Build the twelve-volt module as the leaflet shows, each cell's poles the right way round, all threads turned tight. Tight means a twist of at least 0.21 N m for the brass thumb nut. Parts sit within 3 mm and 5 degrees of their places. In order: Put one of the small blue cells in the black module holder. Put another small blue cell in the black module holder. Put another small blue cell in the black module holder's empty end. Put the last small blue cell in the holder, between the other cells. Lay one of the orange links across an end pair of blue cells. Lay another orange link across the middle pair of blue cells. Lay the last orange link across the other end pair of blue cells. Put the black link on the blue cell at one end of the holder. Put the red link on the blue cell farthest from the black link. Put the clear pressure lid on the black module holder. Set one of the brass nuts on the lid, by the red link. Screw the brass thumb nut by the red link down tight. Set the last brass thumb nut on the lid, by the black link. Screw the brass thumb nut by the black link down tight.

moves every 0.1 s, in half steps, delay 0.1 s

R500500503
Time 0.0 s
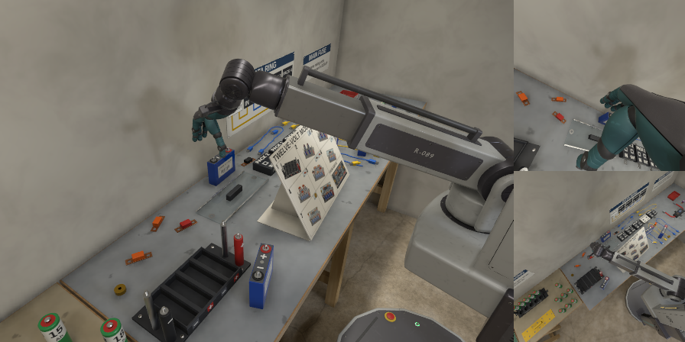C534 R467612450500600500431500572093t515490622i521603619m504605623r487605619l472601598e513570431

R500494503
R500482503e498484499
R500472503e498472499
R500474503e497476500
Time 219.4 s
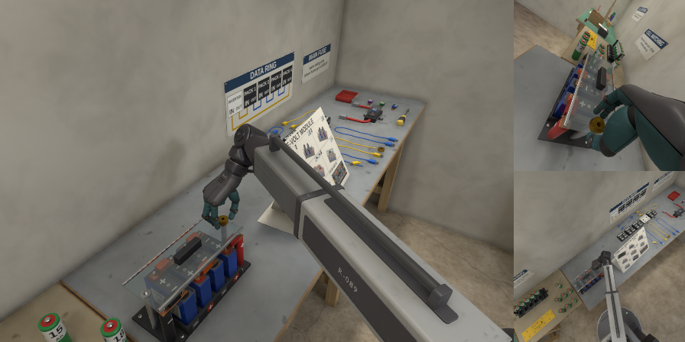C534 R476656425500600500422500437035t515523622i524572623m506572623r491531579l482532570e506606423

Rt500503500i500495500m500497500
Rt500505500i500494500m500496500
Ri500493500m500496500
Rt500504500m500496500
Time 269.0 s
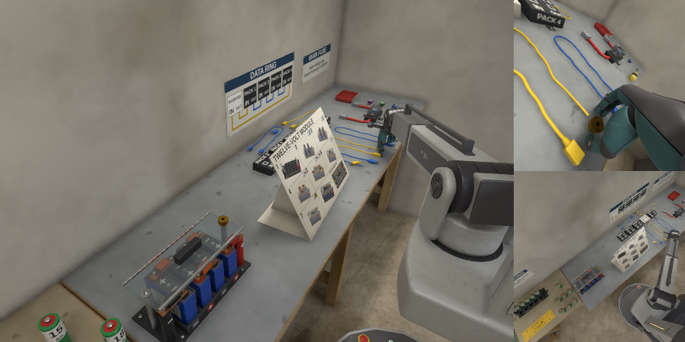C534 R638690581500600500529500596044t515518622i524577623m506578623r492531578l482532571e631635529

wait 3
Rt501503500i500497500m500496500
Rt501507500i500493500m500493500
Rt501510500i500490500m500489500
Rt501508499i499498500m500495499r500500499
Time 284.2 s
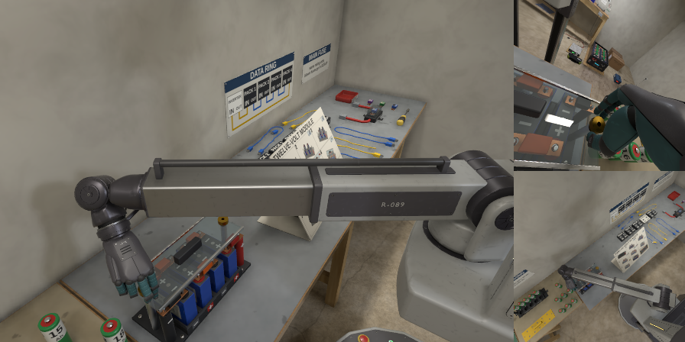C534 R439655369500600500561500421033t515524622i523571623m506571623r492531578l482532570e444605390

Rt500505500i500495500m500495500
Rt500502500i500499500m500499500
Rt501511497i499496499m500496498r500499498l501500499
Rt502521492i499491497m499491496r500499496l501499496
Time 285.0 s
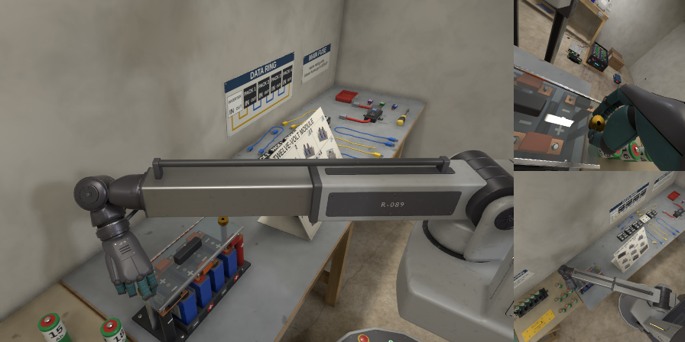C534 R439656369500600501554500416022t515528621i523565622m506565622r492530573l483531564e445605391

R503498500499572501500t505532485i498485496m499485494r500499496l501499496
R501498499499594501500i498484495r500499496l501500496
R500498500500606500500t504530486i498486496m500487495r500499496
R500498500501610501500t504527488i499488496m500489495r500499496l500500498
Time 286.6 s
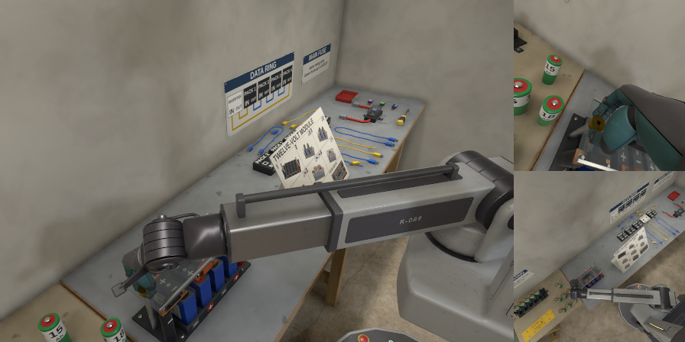C534 R439656369500600499444501583021t515528622i524565622m506565622r492528564l483531556e481605357

R498496504501610499500
R498498504501610499500t503522492i498490497m500492497
R500496506501602499500t503519494i499492498m500493498
R500496506501586499500t503517495i499493498m500494498
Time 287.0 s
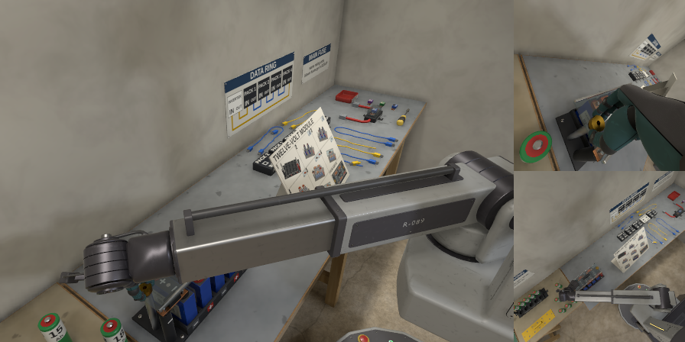C534 R439656369499600499521501598021t514528622i523564623m506565622r492528564l483531556e461605350

R500496506500560497500t503515495m500494498
R500496506500526497500t503515496i499494499m500495498
Rt504514496
hold
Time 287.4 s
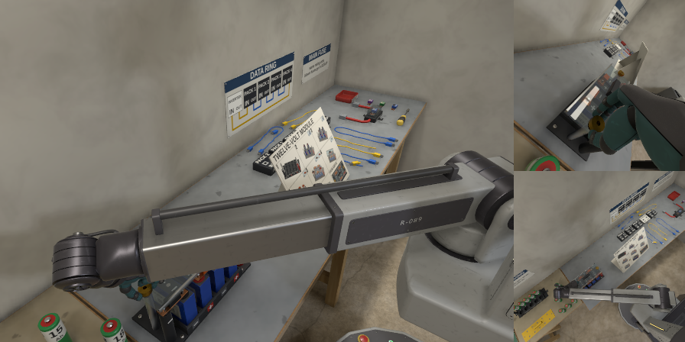C534 R439656369500600500547500589022t514527622i524564623m506565623r492528564l483531556e453605351

hold
Rt501507498i499497499m500498499r500500499
R500498503500496500500t499500500i500500499m500501500r500501500
R500498503500488500500i500501500r499500500
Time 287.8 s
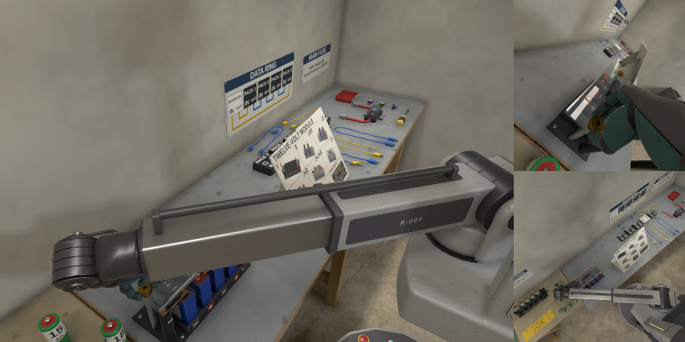C534 R439656369500600500545500589023t514526622i524565623m506565623r492528564l483531556e453605351

R500498503500478500500t500499500i500501500m500501500r500499500
R499498501500456500500m500501500r500500499
R499498501500434500500t500499500i500501500m500502500r500500499
R500500503500414500500t500496500i500505500m500505500r500501500l500500501
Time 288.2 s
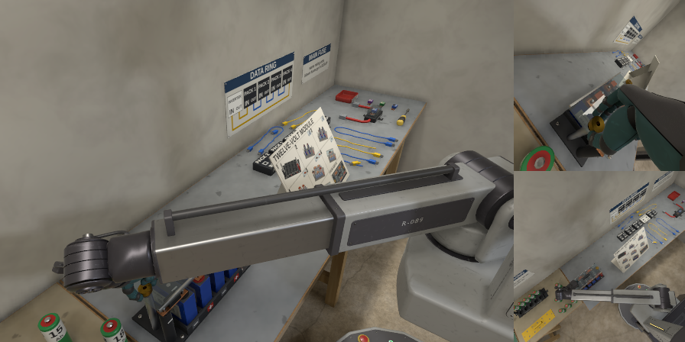C534 R439655370500600500515500599026t514525622i524566623m506567623r492528564l483531556e462605350

R499500501500402500500t500497500i500506500m500505500r500500503l500499505
R500500500500396500500r499502507l500500509
R500500500499394501500t501500499r499501507l500501510
R501500501499394501500l500501506
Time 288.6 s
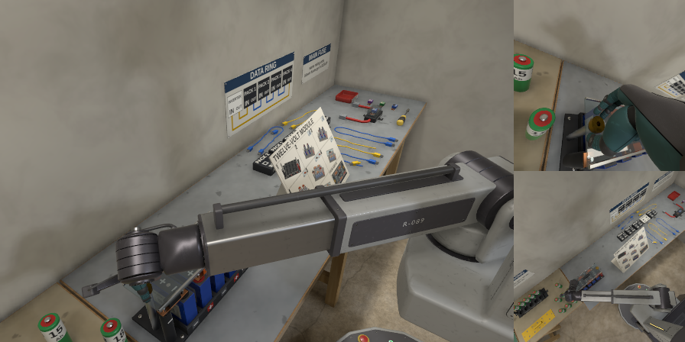C534 R438656369501600500441501580034t514522622i524572623m506572623r492530571l483531563e481605356

R500498503499394501500r500501503
R501500501499394501500r500501503l500500502
R501500501497394500500r500501503l500501502
R500500503497394500500r500501503l500501502
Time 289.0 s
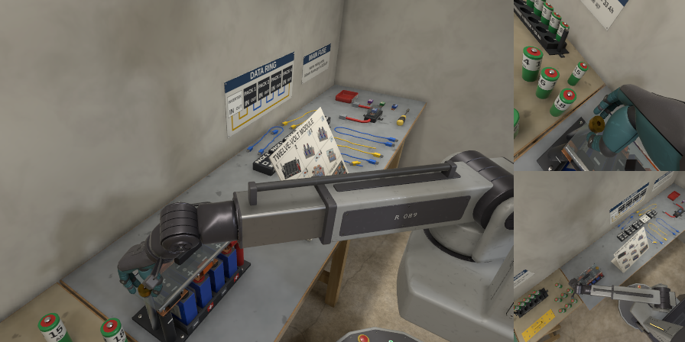C534 R439656369501600501401501512034t515523622i524572623m506572623r492531576l482532566e490605373

R500498503496394501500l500501502
R501498504496396501500l500500504
R501498504497394500500r500500501
R500500503496394498500l500500502
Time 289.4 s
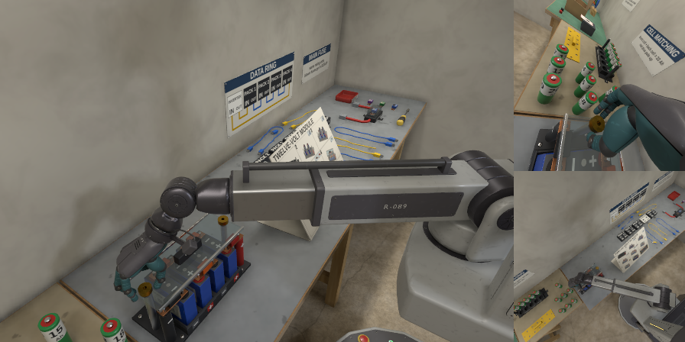C534 R439656369500600502422501437034t515523622i524572623m506572623r492531578l482532570e483605390

R500498503496394498500
R500498503497394497500
R501498504497392497500
R501498504497394497500
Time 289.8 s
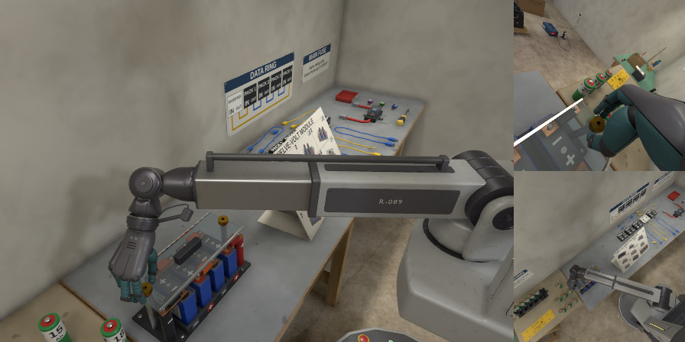C534 R439656369499600501492501400034t515523622i524572623m506572623r492531578l482532570e463605397

R500498503497396497500
R498498504499410496500
R498498504500428497500
R500498503500458497500
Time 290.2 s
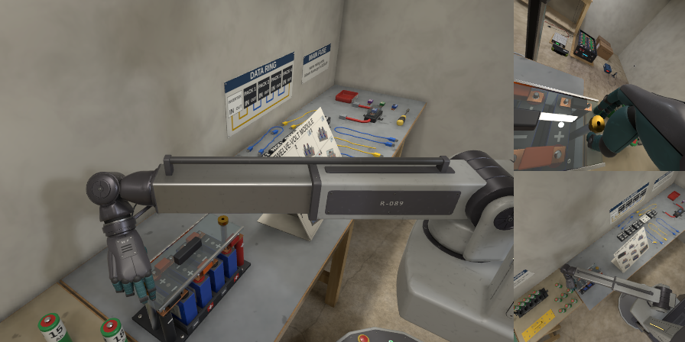C534 R439656369499600500556501417034t515523622i524572623m506572623r492531578l482532570e446605391

R501498501500486497500
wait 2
Rt500501500m500499500
Rt500504500i500497500m500495500
hold
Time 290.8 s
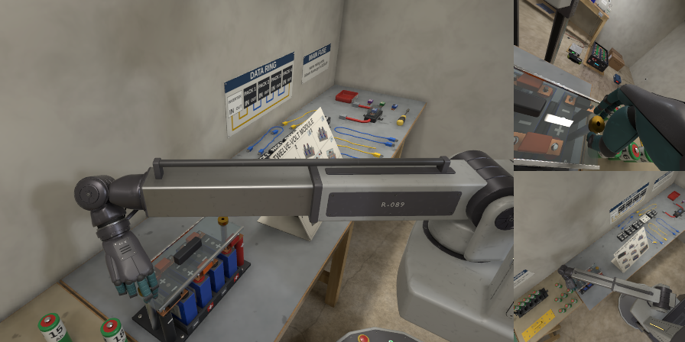C534 R439655369500600500561500421034t515523622i524572623m506572623r492531578l482532570e444605390

Rt500504500i500497500m500495500
Rt500503500i500497500m500496500
Rt500499500i500497500
Ri500497500m501500500
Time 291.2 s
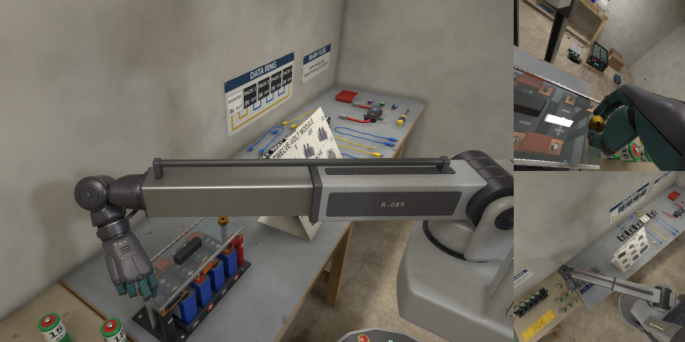C534 R439655369500600500561500421026t515526622i524567623m506566623r492531578l482532570e444605390

Rt501507499m500496499r500500499
Rt502524492i499491498m499488495r500499496l501500498
Rt505537483i498484495m499481491l501499496
R500498503500504500500i498484495m499480491r500499496l502499496
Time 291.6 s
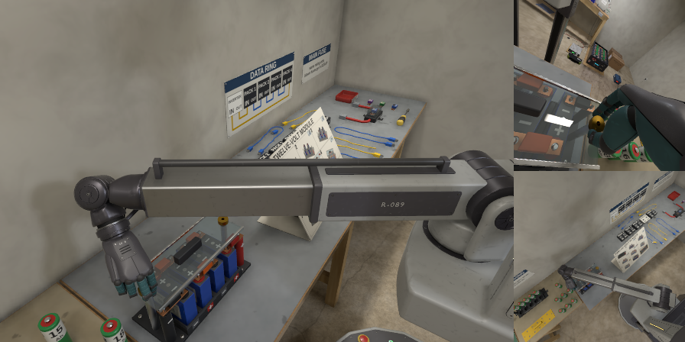C534 R439656369500600500561500421020t515529621i523563622m506565623r492531576l482532568e444605390

R501498501500528500500t504532485i498486496r500499496l502499496
R501500501500558500500t502524490i498491498m498484494r500499496l502500496
R501500501500584500500t501519493i499494499m499488496r500499496l501499496
R500500500499602501500t501518494m499489496r500499496l501499496
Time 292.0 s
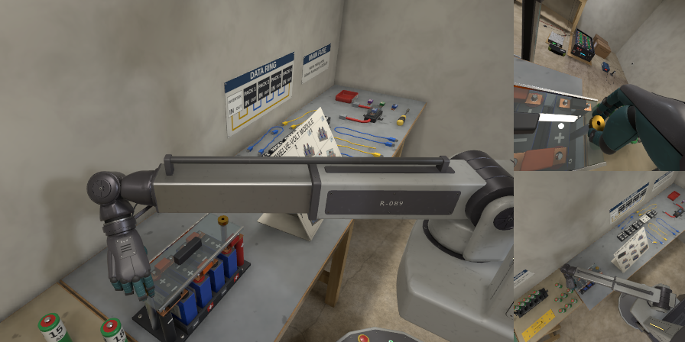C534 R439655369501600500526500403020t516529621i523564622m506565623r492530572l484531563e453605396

R500500500500608503500t500516494i499495498m500490496r500499496l500499496
R500502500501610501500t500514496i499496499m499491497r500499496
R500502500501612501500t500511496i499498499m499492497r500499496
R499500501500612503500t500513496i499497499m499491496r500499496l500501499
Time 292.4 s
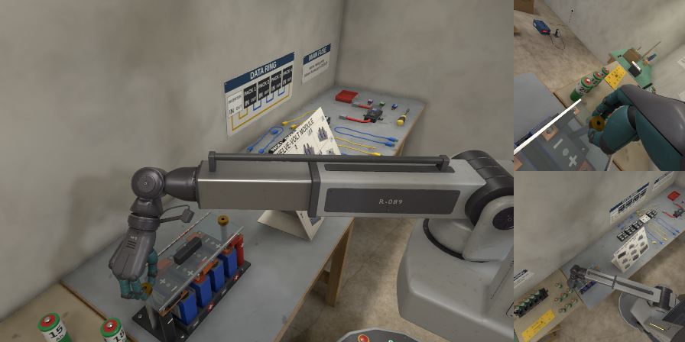C534 R439656369501600500446501416021t515528622i523564622m506565623r492528568l484530559e475605395

R499502501500610503500t501516495i499496499m500489496r500500496l500501499
R499502501501608501500t501519493i499493498m500488495
R498500504501610501500t501523492i499491498m500486495
R498500504503610503500t501523491m499485494r500501497
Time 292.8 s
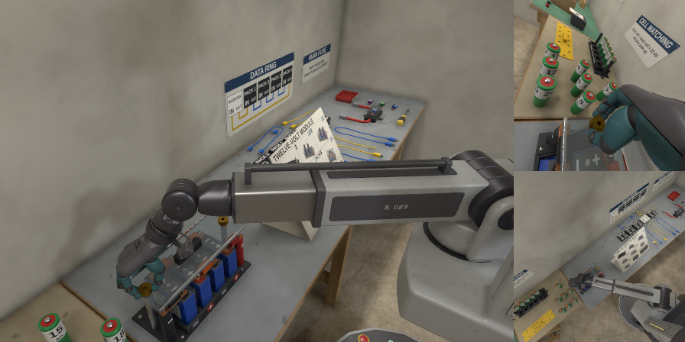C534 R439656369502600499401501484020t515529621i523564622m506565623r492528565l483531557e490605381

R498500504503610503500
R498500504501610501500
R497500506503610500500t501521492i499492498m500486494
R498500507503608500500t501520493i499493498m500487495
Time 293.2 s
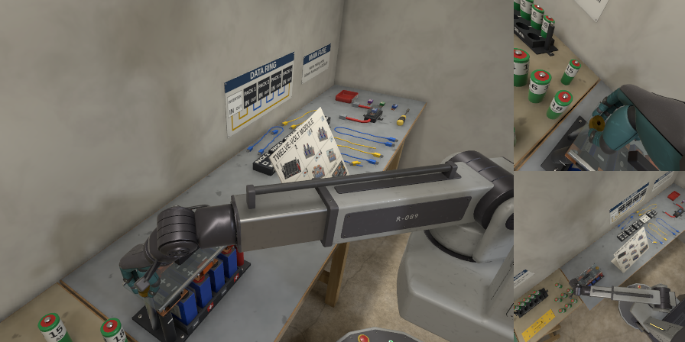C534 R439656369501600499422501562020t515529621i524563622m506565623r492529564l483531557e486605362

R500500506501610501500t500519493
R500500506501610499500t500518494i499495499m499489496l501500500
R500498506501608499500t500517494
R501498504501606499500i499496499
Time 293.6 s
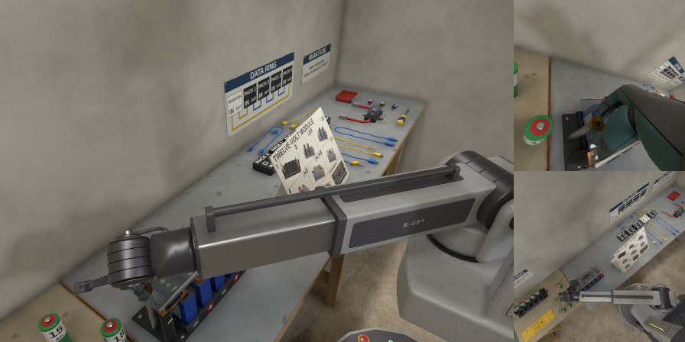C534 R439656369499600500493500600021t515528622i524563622m506565623r493529564l483531556e468605350

R501500504500594497500t500517494m500490496
R501498504500574497500t499516495l500500501
R501498504499542499500
R501498504499514499500t500517494
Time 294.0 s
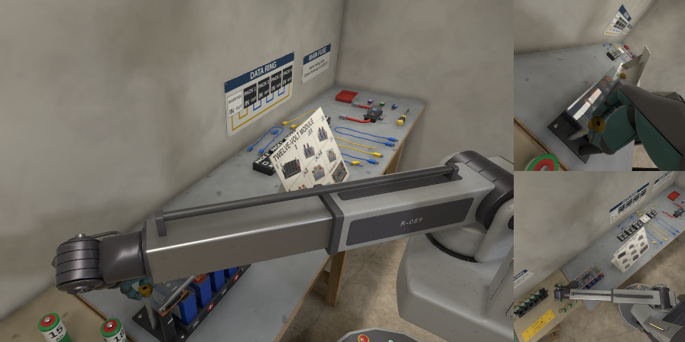C534 R439656370499600501546500589021t514528622i524563622m507565623r493529564l483531557e453606351

hold
hold
R503500503499496499500t501509497i500498499m499495498r500500499
R503500503499494499500t500499500i500499500m500499500r500500501
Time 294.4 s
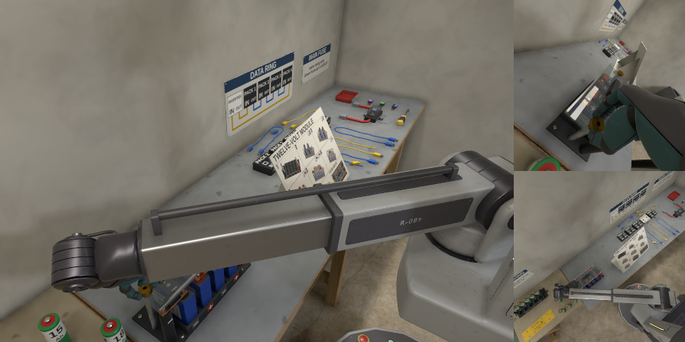C534 R439656370500600501547500588021t514528622i524563622m507565623r493529564l483531557e453606351

R500498503499488499500i500501500m500501500r500500501
R500498503499476499500r500500499
R500500500499454501500t499500500i500502500m500502500r500500499
R500500500499434501500i500502500m500502500
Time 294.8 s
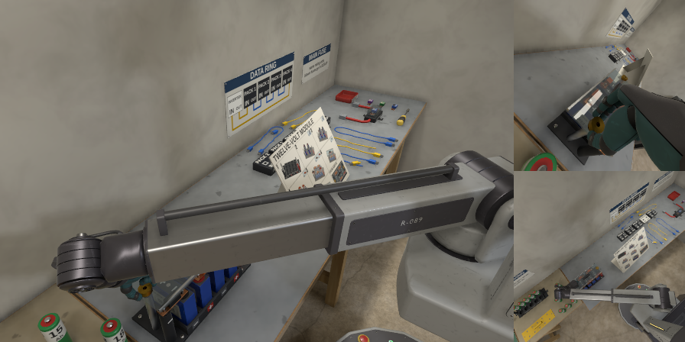C534 R439656370500600500528500596025t515525622i524564622m507566623r493529564l483531557e458605350

R500500503499416499500t499497500i500504501m500504500
R500500503499400499500t499497499i500503500
R500500500499394501500t500497499i500502500m500503500
R500500500499392501500t500499500i500501500m500503500r499500503l500500504
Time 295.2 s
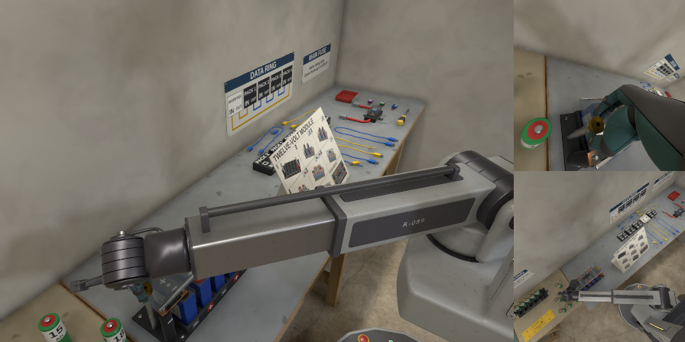C534 R438656369501600500459501591031t514522622i524568622m507570623r493529564l483531557e477605354

R500500500499392501500t501500500i500503500r499499506l500501509
R500500500499394501500r499501509l500500506
R501500501499392501500t501501500i500503500l500500506
R501500501497394503500r499502505l500500505
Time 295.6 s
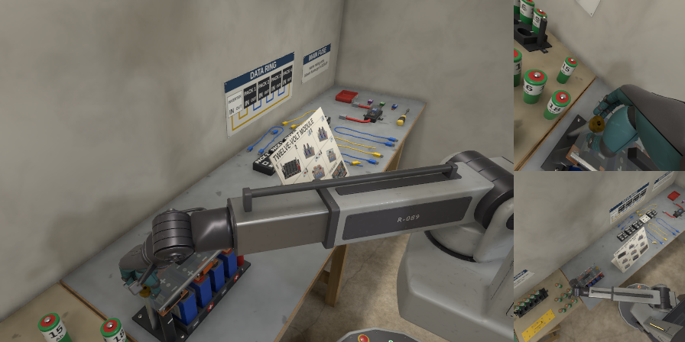C534 R439656369502600501406501533034t515522622i524571622m507572623r492529573l482531564e490606369

R500498503497392503500r499502504
R500498503497392500500r500501503
R500498503497392500500r500501502l500501502
R500498503496394501500l500501502
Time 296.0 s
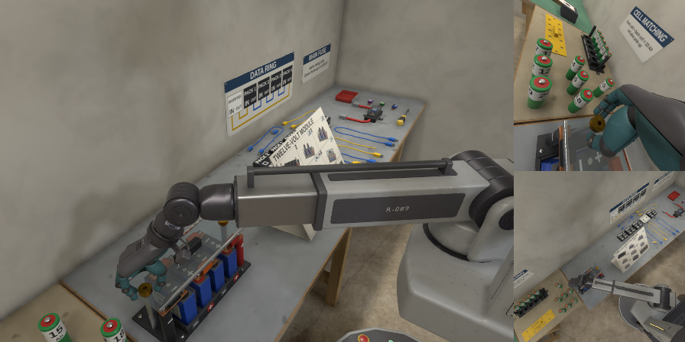C534 R439656369501600502416502445034t515523622i524571622m507572623r491531577l482531568e486605386

R500498503496392501500l500501502
R500498503497394500500l500501502
R500498506496394498500
R500498506496394498500
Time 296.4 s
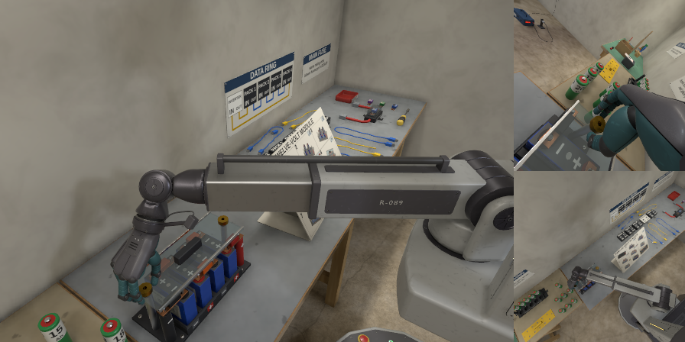C534 R439656369500600501482501402034t515523622i524571622m507572623r491532578l482532570e469606396

R498498504499392499500
R500498503499396499500
R500498503497410497500
R498498504497428497500
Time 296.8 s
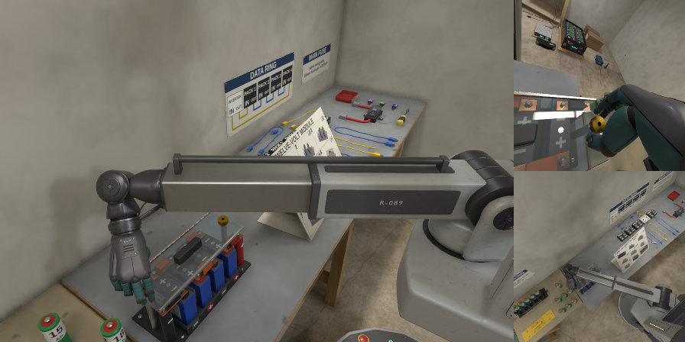C534 R440656369499600500546501411034t515523622i524571622m507572623r491532578l482532570e449606393

R498498504499458499500
R499498501
hold
hold
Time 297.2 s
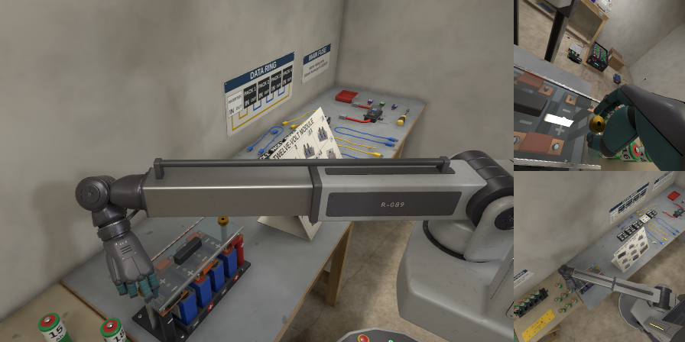C534 R439656369500600500561500421034t515523622i524571622m507572623r491532578l482532570e444606391

Rt500501500i500502500m500498500
Rt500504500i500498500m500495500
Ri500494500
Rt500504501i500492501m500495500
Rt500499500i500498500m500496500
Ri500498500
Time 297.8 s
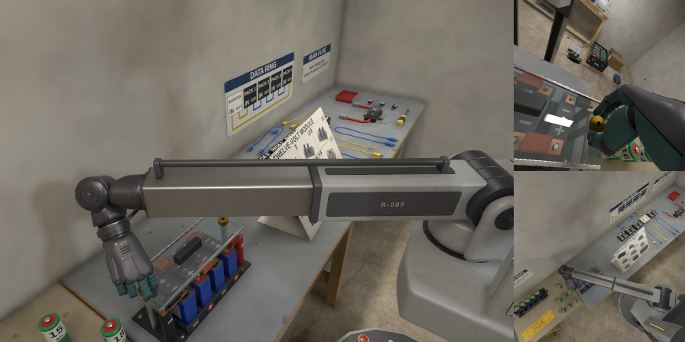C534 R439656369500600500561500421026t515526622i524566623m507567623r491532578l482532570e444606391

Rt501512497i499495499m499494498r500499498l501500499
Rt502523493i499490497m499490496r500499496l501499496
R500500503500504500500t501514496i499495498m499494497l502499496
R501500501500528500500t501514495i499495498m500493497r500499496l502499496
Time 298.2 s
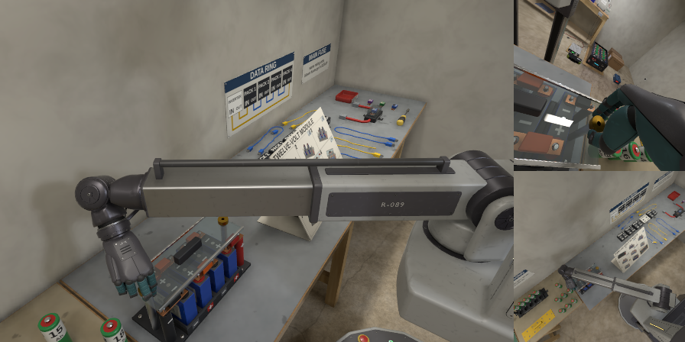C534 R439656369500600500560500420022t515528622i524564622m506565623r491531575l482531567e444606391

R501498501500558500500t501515495i499494499m500492497r500499496l502500496
R500498500500582500500t502517494i499492498m500490496r500499496l501499496
R500500500500600500500t502521493i499491498m499488496r500499496l501499496
R500500500500608503500t502523491i498490497m499487495r500499496l500499496
